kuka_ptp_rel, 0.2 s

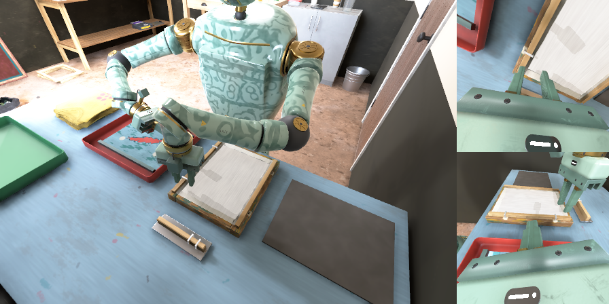R joints 75 51 -76 111 139 -41 109, 477 -39 901, 0 94 -34, 96 10 28, 0. L joints 87 18 -66 80 119 -133 -59, 581 92 870, 0 0 -100, -28 96 0, 33. Torso joints 213. Base. Camera 861 386 1349, -64 -35 -68, -51 86 3

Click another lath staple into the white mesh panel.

R: PTP_REL {A1 -0.04, A2 -0.06, A3 -0.04, A4 -0.06, A5 -0.04, A6 0.02, A7 -0.02}
L: PTP_REL {A1 1.36, A2 0.76, A3 0.09, A4 -5.91, A5 -1.69, A6 2.54, A7 8.20}
